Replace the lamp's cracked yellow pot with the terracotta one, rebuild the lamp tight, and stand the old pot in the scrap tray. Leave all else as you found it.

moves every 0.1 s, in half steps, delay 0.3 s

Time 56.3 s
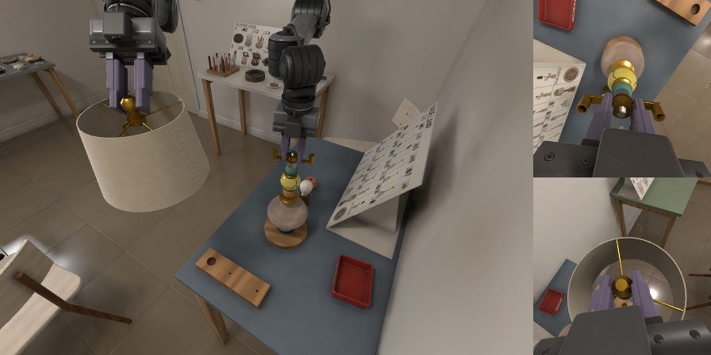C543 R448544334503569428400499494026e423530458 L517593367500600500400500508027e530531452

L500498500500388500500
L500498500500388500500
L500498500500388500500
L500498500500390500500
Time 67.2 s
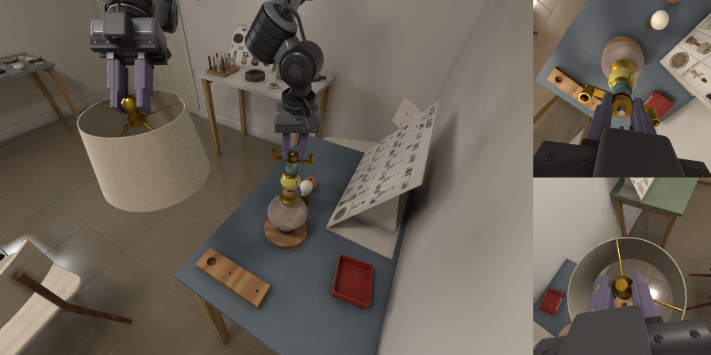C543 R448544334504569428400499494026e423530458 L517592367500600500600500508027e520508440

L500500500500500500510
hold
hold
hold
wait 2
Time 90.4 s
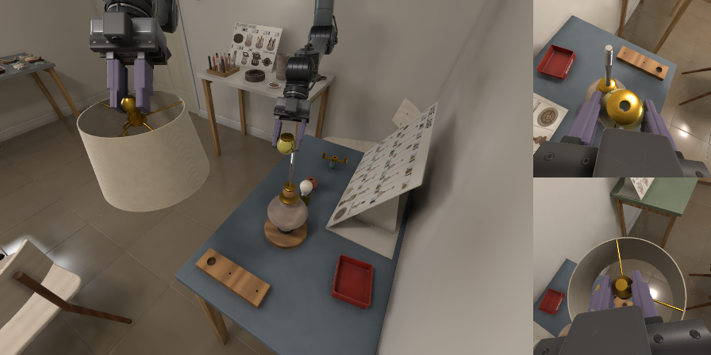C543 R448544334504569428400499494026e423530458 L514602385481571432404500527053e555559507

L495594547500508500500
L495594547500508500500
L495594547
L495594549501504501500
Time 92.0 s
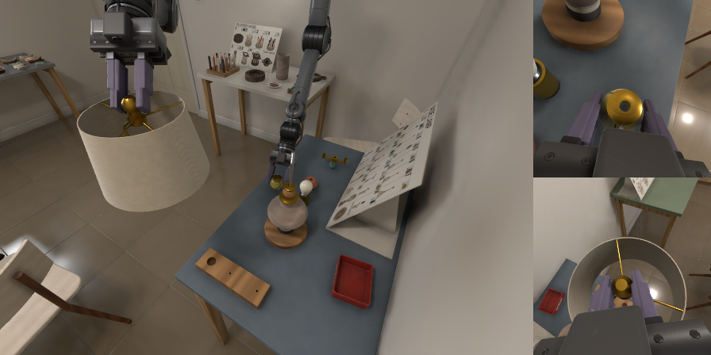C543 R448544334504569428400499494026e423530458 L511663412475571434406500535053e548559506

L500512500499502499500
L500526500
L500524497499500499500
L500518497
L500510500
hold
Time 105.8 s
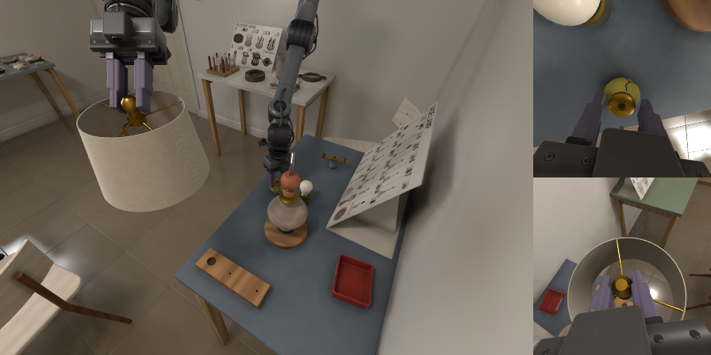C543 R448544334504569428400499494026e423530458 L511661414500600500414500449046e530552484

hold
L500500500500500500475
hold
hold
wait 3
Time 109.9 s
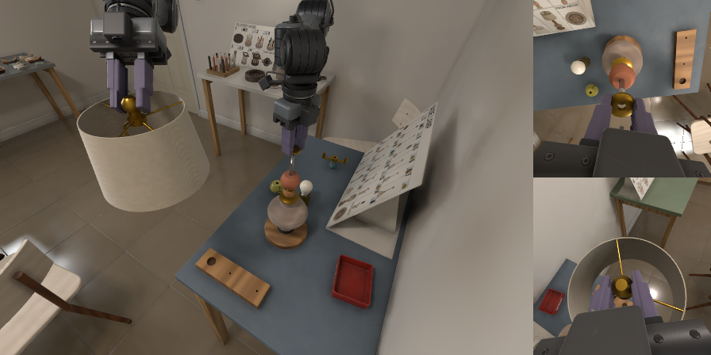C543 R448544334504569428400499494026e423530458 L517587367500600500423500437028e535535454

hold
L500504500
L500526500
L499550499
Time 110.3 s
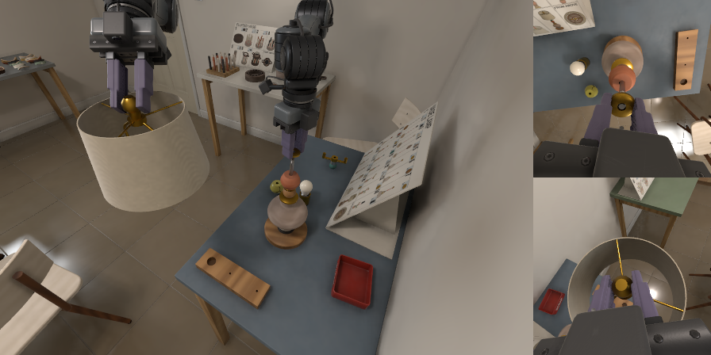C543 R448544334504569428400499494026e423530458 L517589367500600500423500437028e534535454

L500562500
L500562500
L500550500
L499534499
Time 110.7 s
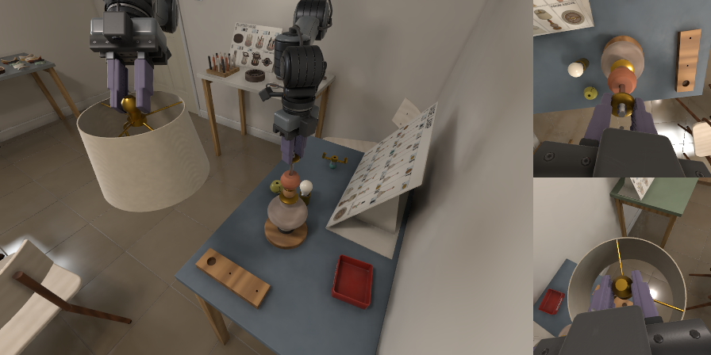C543 R448544334503569428400499494026e423530458 L517597367500600500423500437028e533534454

L500518500
hold
hold
L500502500500500500522
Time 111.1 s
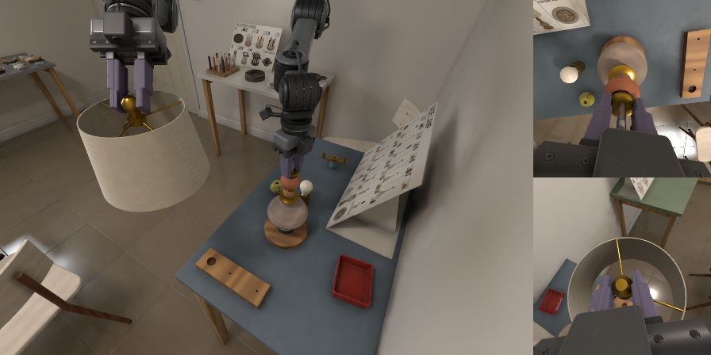C543 R448544334503569428400499494026e423530458 L517607367500600500423500437028e531533453

hold
hold
hold
hold
hold
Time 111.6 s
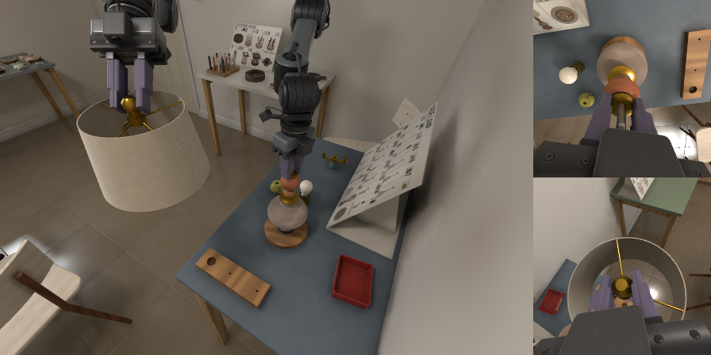C543 R448544334504569428400499494026e423530458 L517607367500600500423500437035e531533453

L501484499
L501458499
L500438500500498500500
L497432503
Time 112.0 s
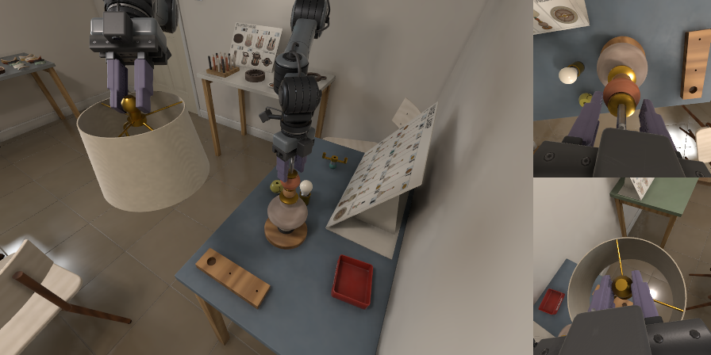C543 R448544334504569428400499494026e423530458 L517606367500600500423500437050e532533453

L490446513500496500500
L481472529500490500500
L481508552500486500500
L485538570500484500500
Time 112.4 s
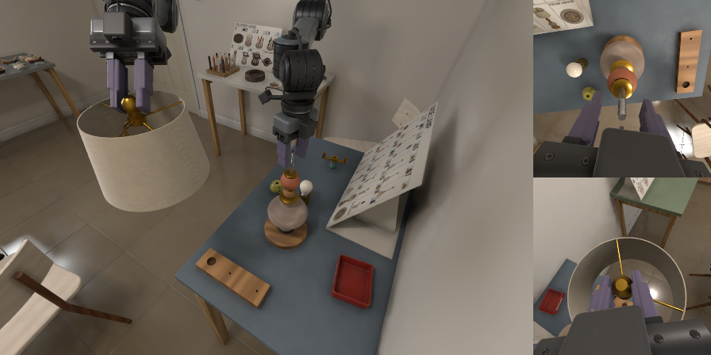C543 R448544334504569428400499494026e423530458 L516592368500600500424500435050e534536456

L499556579501484501500
L514562578500484500500
L530564574500486500500
L543564570500488500500
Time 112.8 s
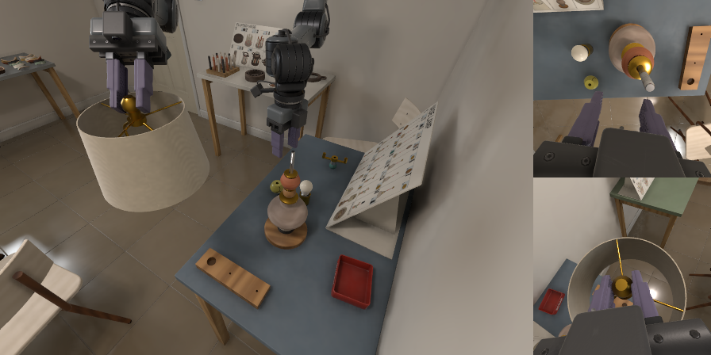C543 R448544334504569428400499494026e423530458 L513598382499600500432499427050e536545468

L553560566500488500500
L558558563501490499500
L563556562500492497500
L566554559499492499500
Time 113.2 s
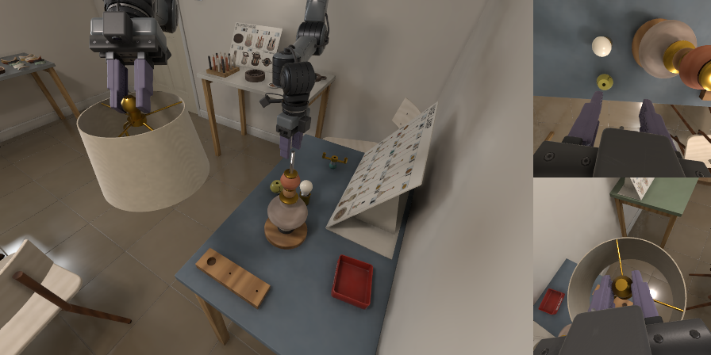C543 R448544334504569428400499494026e423530458 L522612398499600499440499420050e541554484

L568552559500490500500
L570550558501492499500
L571548556501492499500
L571548556500492500500
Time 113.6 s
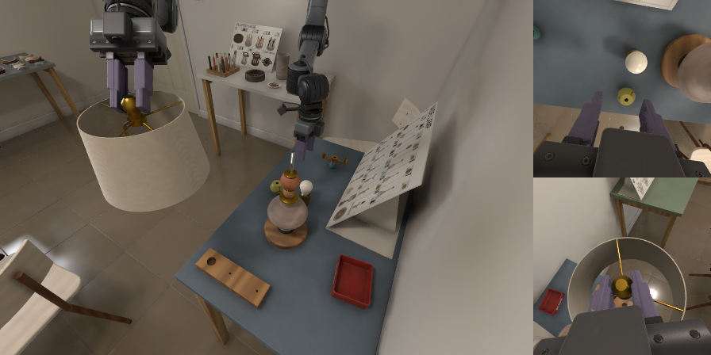C543 R448544334504569428400499494026e423530458 L537624412500600499445499416050e543558499

L570550558500492500500
L568550559500492497500
L566550559500492500500
L563550562500492500500
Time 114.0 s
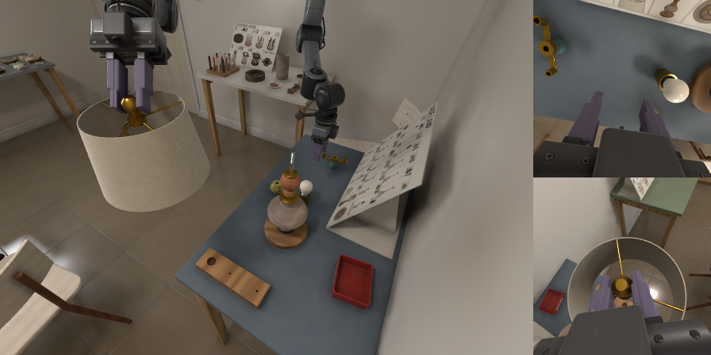C543 R448544334504569428400499494026e423530458 L553635425500600500450500413050e541559509

L557552567500490500500
L551556570500490500500
L543552564500492500500
L532540550500492500500e498500516
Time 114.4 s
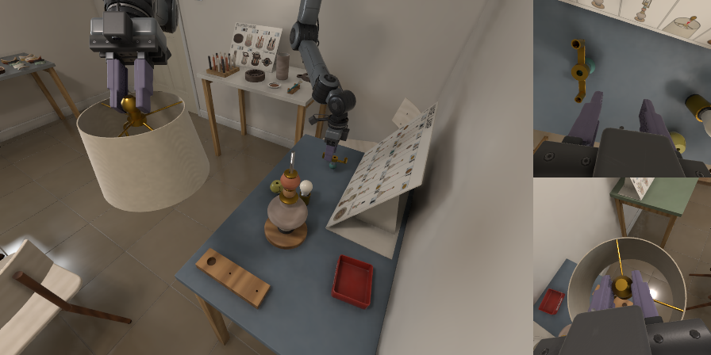C543 R448544334504569428400499494026e423530458 L568648441500600500457500410050e536558516

L519524531e507500513
L510510513500498500500
hold
hold
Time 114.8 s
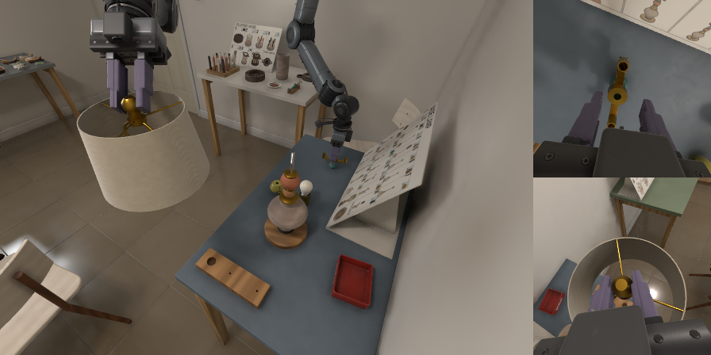C543 R448544334504569428400499494026e423530458 L574656450500600500461500408050e535558519

hold
hold
L500520500
L501540499500502500500
L501548499
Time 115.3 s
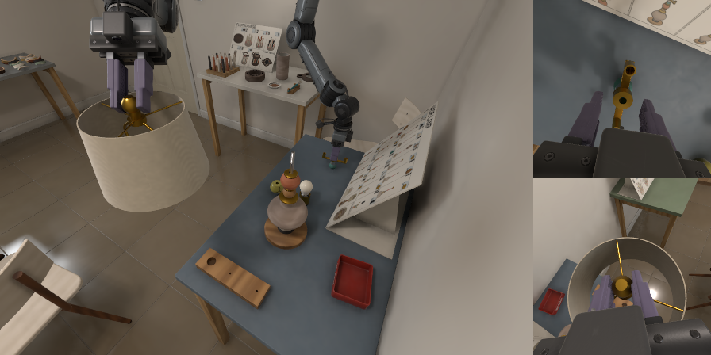C543 R448544334504569428400499494026e423530458 L574656450500600500462500408050e535558519

L501548499
L501546499
L501538499
L500520500
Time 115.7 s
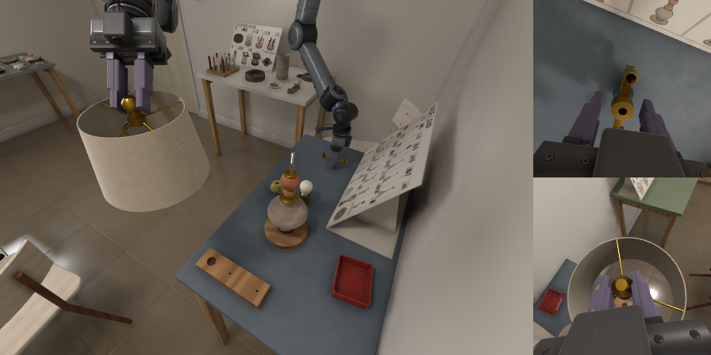C543 R448544334503569428400499494026e423530458 L574665451500600500461500408050e537558514

L500506500
hold
hold
L500500500500500500468
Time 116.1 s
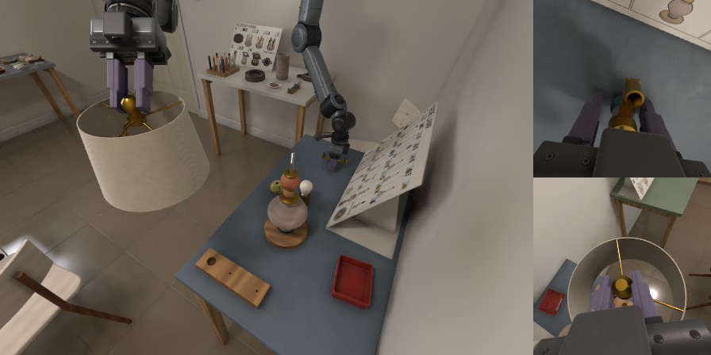C543 R448544334504569428400499494026e423530458 L574671451500600500461500408050e539558510

hold
hold
hold
hold
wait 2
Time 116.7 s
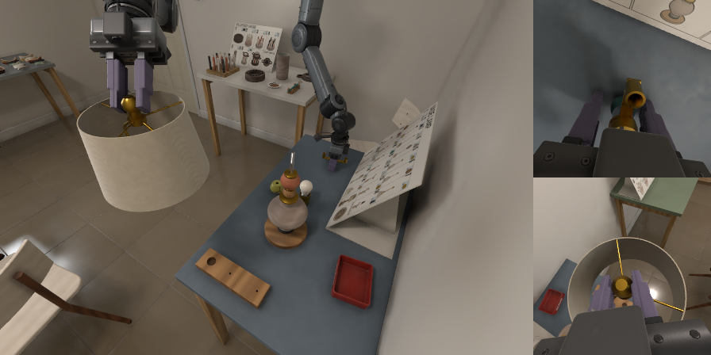C543 R448544334504569428400499494026e423530458 L574671450500600500461500408038e539558510

hold
L499494499
L500470497
L497442494
L486422477501496499500
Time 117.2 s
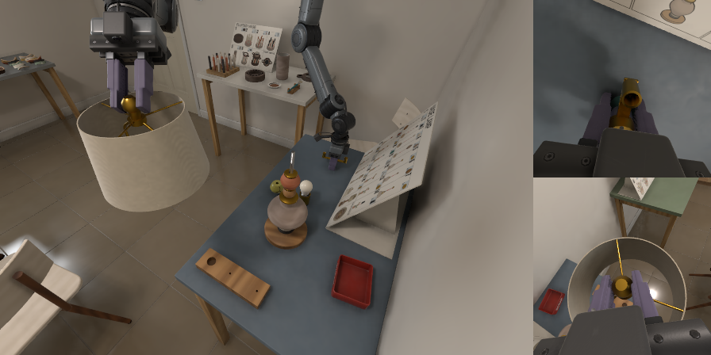C543 R448544334504569428400499494026e423530458 L574671450500600500461500408030e539558511

L472416457501494499500
L468418436500492500500
L471426427501492501500
L476430420501492501500
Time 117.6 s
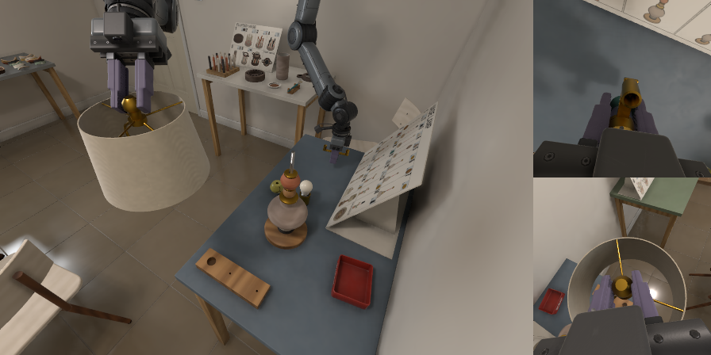C543 R448544334504569428400499494026e423530458 L571655446501600500463500407030e535558516

L479430415500492500500
L482432415500492500500
L486432416500494500500
L490432415500496500500
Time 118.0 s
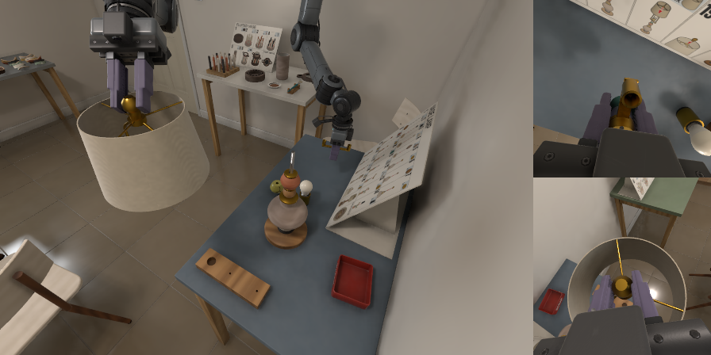C543 R448544334503569428400499494026e423530458 L565639429500600501469501405030e540558509

L490432415500496500500
L489430416500496500500
L486430416500496500500
L483430416499496501500
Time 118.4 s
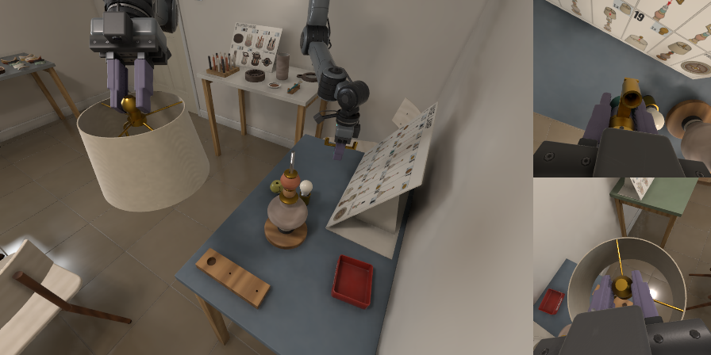C543 R448544334503569428400499494026e423530458 L562622408501600501473501404030e547557495

L477428419
L469430425500498500500
L460432427
L443438433
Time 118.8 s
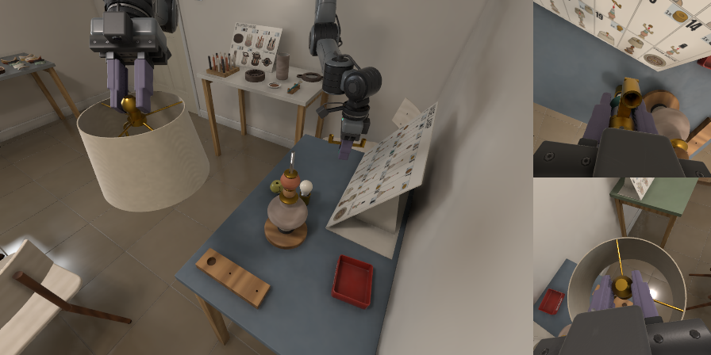C543 R448544334503569428400499494026e423530458 L559609392500600500475500403030e551552478

L429444441
L416452451499498501500
L409460458
L403468466
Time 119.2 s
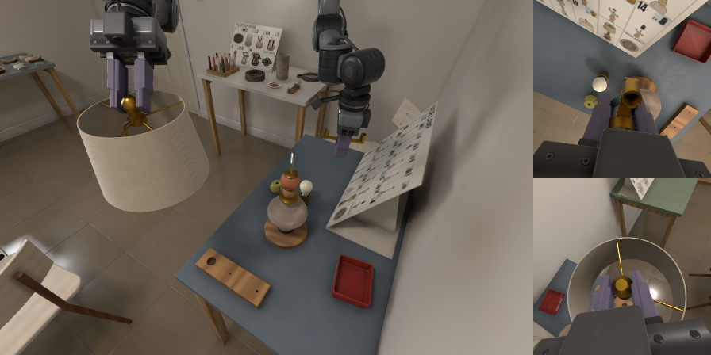C543 R448544334503569428400499494026e423530458 L547595377500600501476501403030e548544463

L401472470500500500500
L417478477
L438484485
L468492492
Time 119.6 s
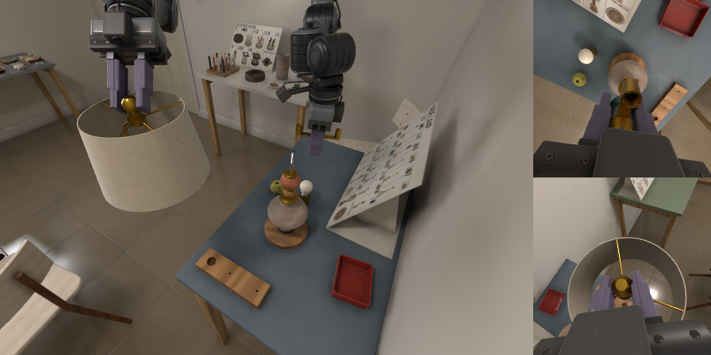C543 R448544334503569428400499494026e423530458 L526588369500600500477500403030e538536455

L489496497
hold
hold
hold
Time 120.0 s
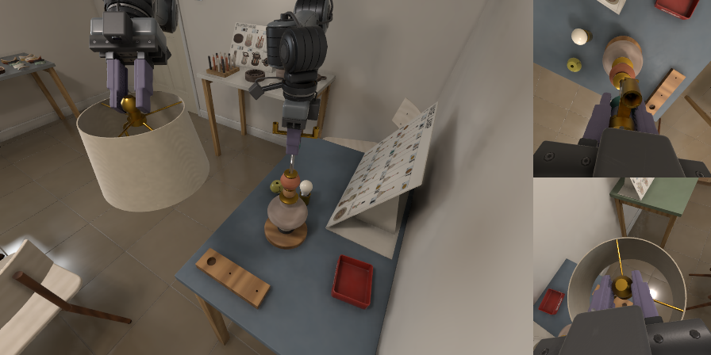C543 R448544334504569428400499494026e423530458 L517585367500600500477500403030e533532452

L501504499501498501500
L500510500
L500510500
L500510500
L500510500
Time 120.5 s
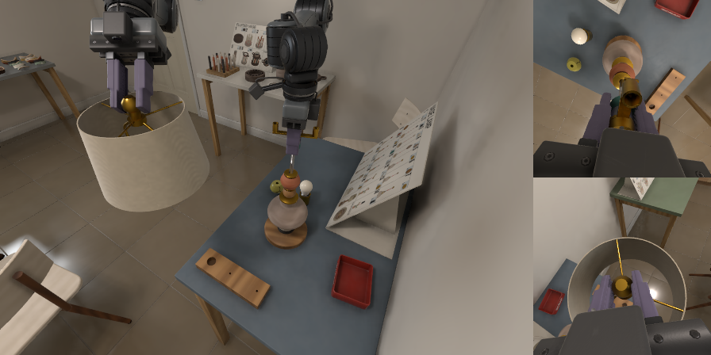C543 R448544334504569428400499494026e423530458 L517586367499600501478501402030e533532452

L499508499
hold
hold
L500498500
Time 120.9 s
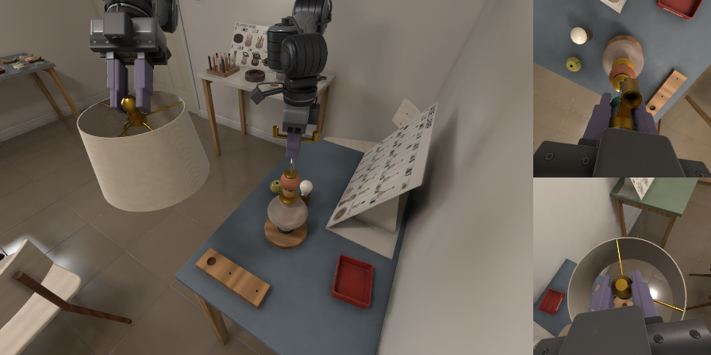C543 R448544334504569428400499494026e423530458 L517589367499600501478501402030e532532452

hold
L500510500
L501532499
L500550500
L500558500
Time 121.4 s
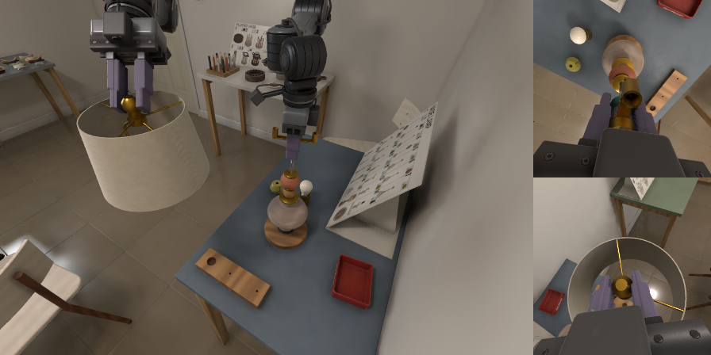C543 R448544334504569428400499494026e423530458 L517589367499600501478501402030e532532452

L499554499
L499538499
L501520499
L501508499
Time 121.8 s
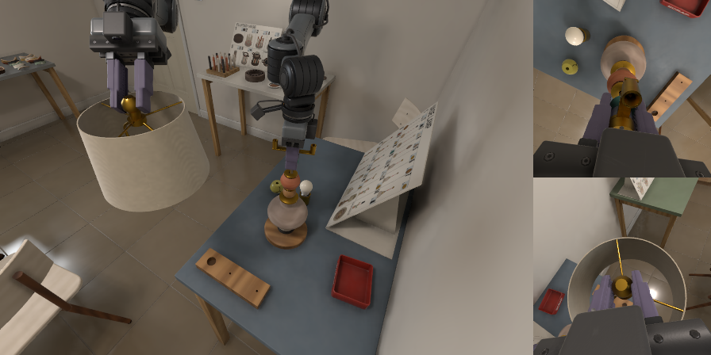C543 R448544334503569428400499494026e423530458 L517601367499600501478501402030e529530452

hold
hold
L500498500
hold
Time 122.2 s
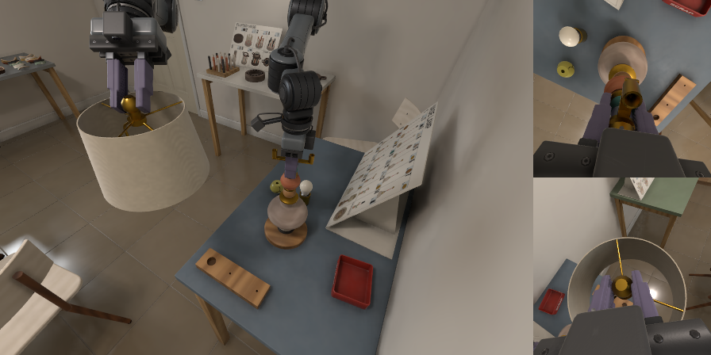C543 R448544334504569428400499494026e423530458 L517605367499600501478501402030e529530451

hold
hold
L500500500500500500510
hold
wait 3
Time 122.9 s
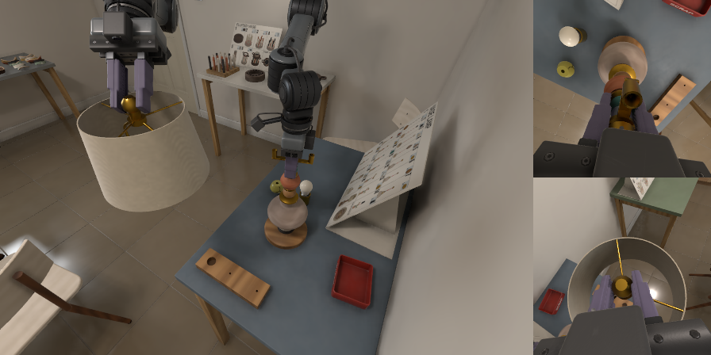C543 R448544334504569428400499494026e423530458 L517605367499600501478501402030e529530451

hold
hold
L501486499
L501468499
L501454499
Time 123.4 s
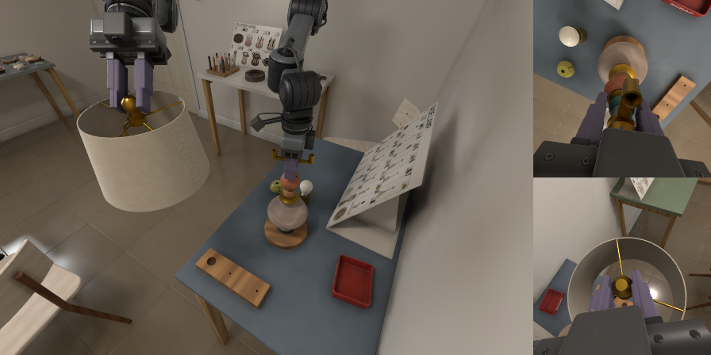C543 R448544334504569428400499494026e423530458 L517605367499600501478501402040e529530451

L500450500
L500460500499494499500
L500476500499482499500
L499490501501460499500
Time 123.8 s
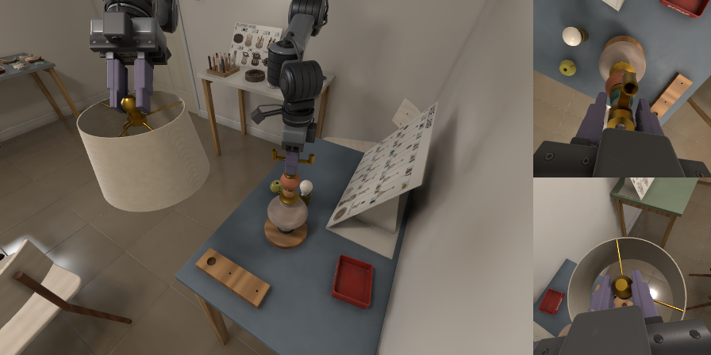C543 R448544334504569428400499494026e423530458 L517597367499600501478500402040e530531452

L499496499500438500500
L499498499500434500500
L500500500500446500500
L500500500500466500500
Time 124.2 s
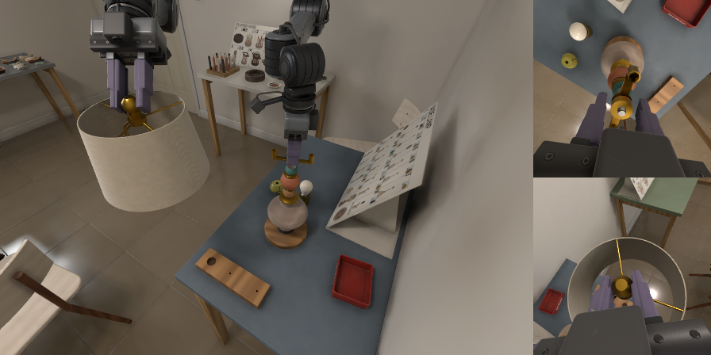C543 R448544334504569428400499494026e423530458 L517592367500600500500500400040e529530451

hold
hold
hold
L501500499500500500472
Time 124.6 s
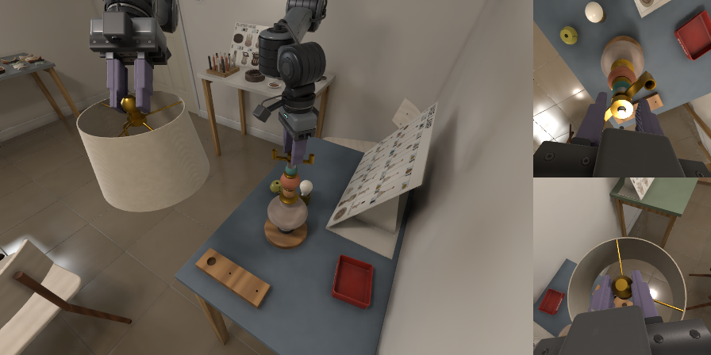C543 R448544334504569428400499494026e423530458 L517592367500600500534500406040e527527450

hold
hold
hold
hold
hold
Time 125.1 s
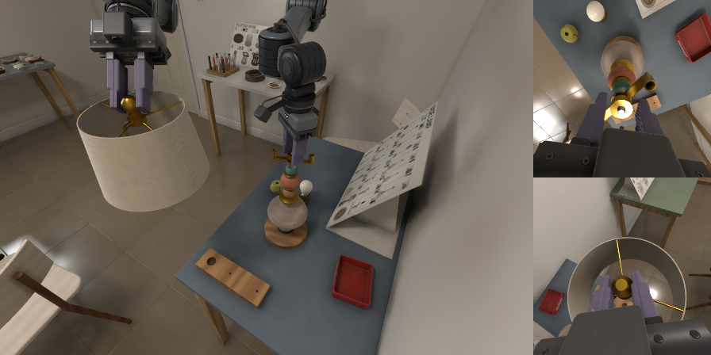C543 R448544334504569428400499494026e423530458 L517592367500600500535500406033e527527450

L500500500500510500500
L499500499500542500500
L499500499500574500500
L499502499500598500500
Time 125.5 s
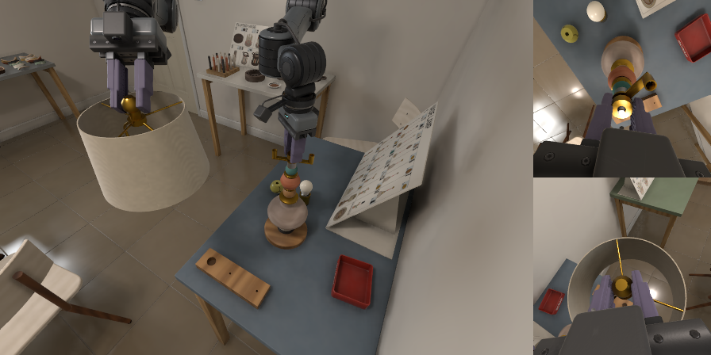C543 R448544334504569428400499494026e423530458 L517592367500600500534500406026e528528450

L500502500500610500500
L500502500500616500500
L500502500500618500500
L499502499500616500500
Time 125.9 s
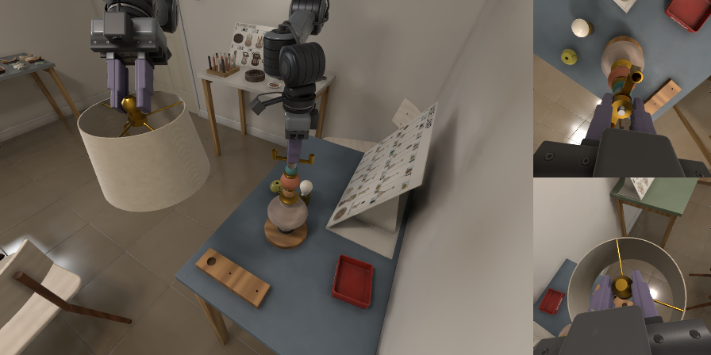C543 R448544334504569428400499494026e423530458 L517592367500600500474500403026e532532453

L499502499500616500500
L499502499500616500500
L500502500500616500500
L500502500500616500500
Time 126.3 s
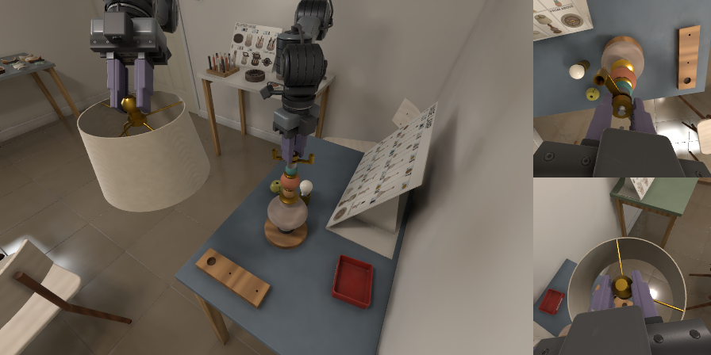C543 R448544334504569428400499494026e423530458 L517592367500600500409500460026e535535455

L499502499500616500500
L499502499501616501500
L499502499501616501500
L500502500500616500500
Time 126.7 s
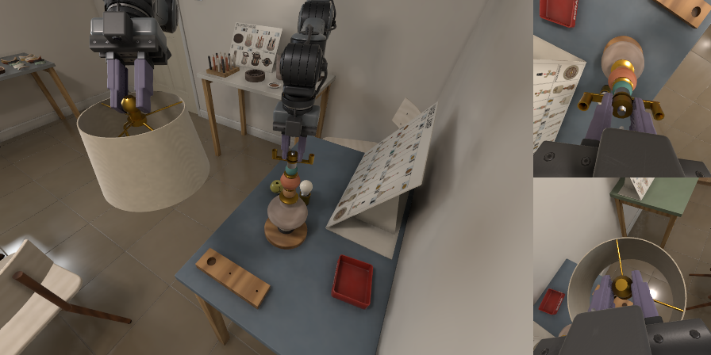C543 R448544334504569428400499494026e423530458 L517592367500600500411500546026e537536455

L500502500500616500500
L499502499500616500500
L499502499500616500500
L499502499501616501500
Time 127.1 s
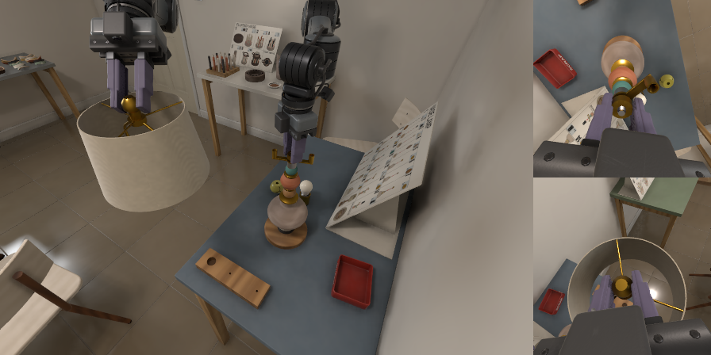C543 R448544334504569428400499494026e423530458 L517592367500600500480500598026e540532451

L499502499501616501500
L499502499500616500500
L499502499500616500500
L499502499500616500500
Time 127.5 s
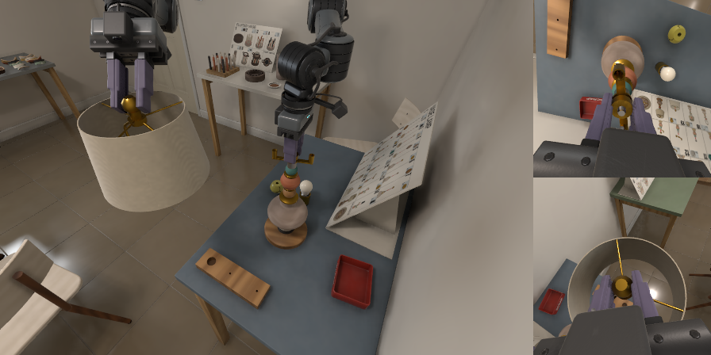C543 R448544334504569428400499494026e423530458 L517592367500600500564500577026e543525445

L499502499500612500500
L500502500500596500500
L500502500500574500500
L499502499500540500500
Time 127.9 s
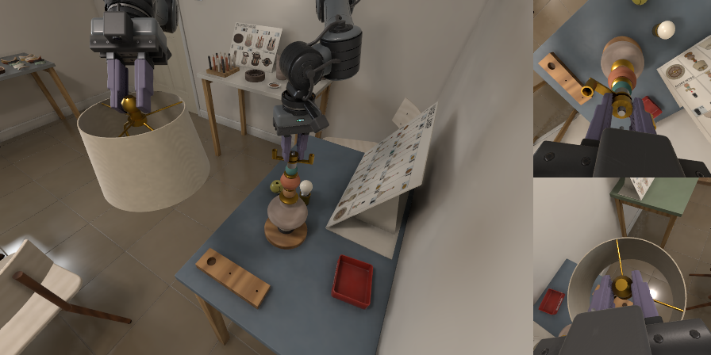C543 R448544334504569428400499494026e423530458 L517592367500600500600500498026e545517439

hold
hold
L500500500500500500500
hold
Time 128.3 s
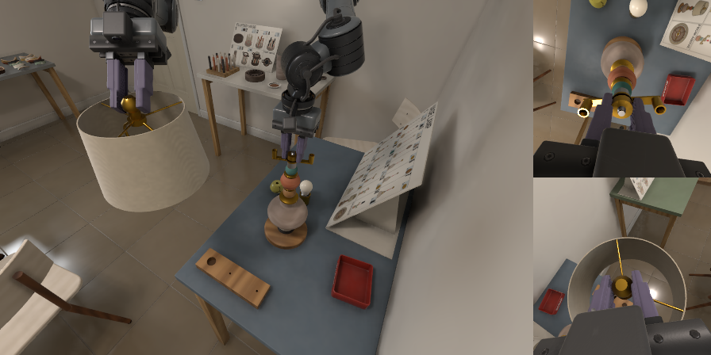C543 R448544334504569428400499494026e423530458 L517592367500600500589500454026e546514437

hold
hold
hold
L500500500500500500511
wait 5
L499500499500482500500
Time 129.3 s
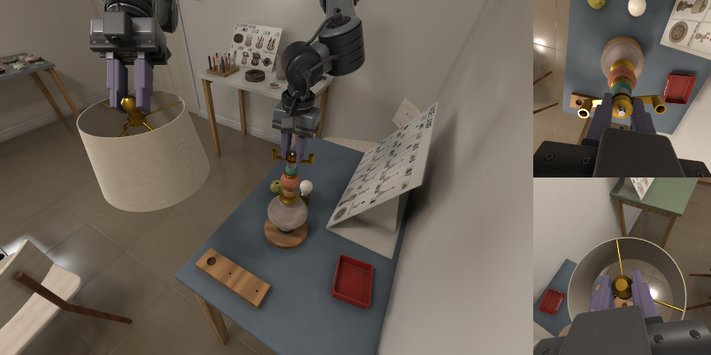C543 R448544334504569428400499494026e423530458 L517593367500600500589500454037e546514437

L499500499500452500500
L500500500500424500500
L500502500500402500500
L499502499500388500500e495534521
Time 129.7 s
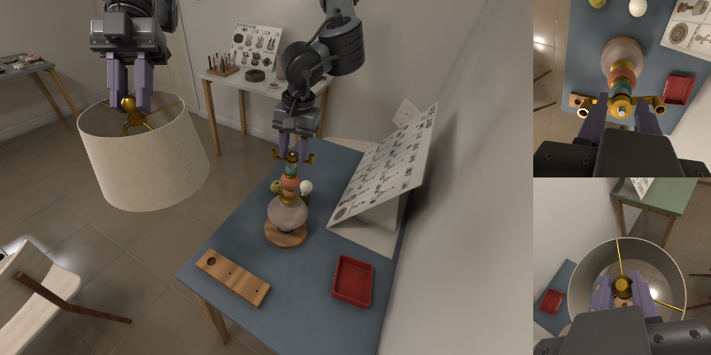C543 R448544334504569428400499494026e423530458 L517593367500600500593500464037e546515438

L499500499500384500500
L501500501500384500500
L501500499499384499500
L500500500500384497500
